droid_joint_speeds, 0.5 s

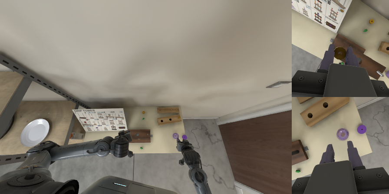R joints -42 22 -11 124 2 -55 23, 267 -250 223, 42 0 -91, 0 -100 0, 33. L joints 2 46 -65 137 -11 -100 113, 232 163 318, 33 20 -92, 52 -85 0, 29. Torso joints 688. Base. Head 11 66. Camera 218 11 1038, 40 8 -91, 19 -98 0

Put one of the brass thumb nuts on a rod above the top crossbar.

[0.00, 0.00, 0.00, 0.00, 0.00, 0.00, 0.00, 0.65, 0.03, 0.01, -0.05, -0.05, -0.06, 0.07, 0.06, 1.00, 0.000, 0.000, 0.000, 0.000, 0.00, 0.00]
